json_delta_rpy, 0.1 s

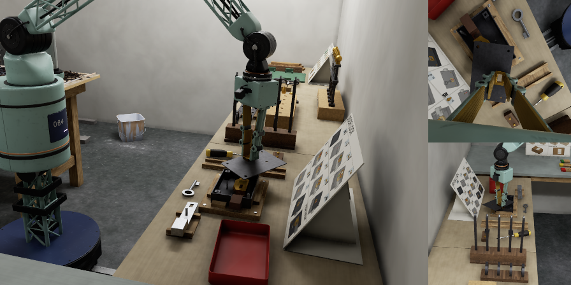R 940 -144 879, -1 0 -100, -76 65 0, 28. Base. Camera 1087 -1349 1362, -20 91 -35, 97 23 4

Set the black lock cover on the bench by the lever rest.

{"arm": {"position": {"x": 6.5, "y": 13.7, "z": -0.3}, "rotation": {"roll": 0.2, "pitch": 0.1, "yaw": -5.4}, "grip": 0.00}}
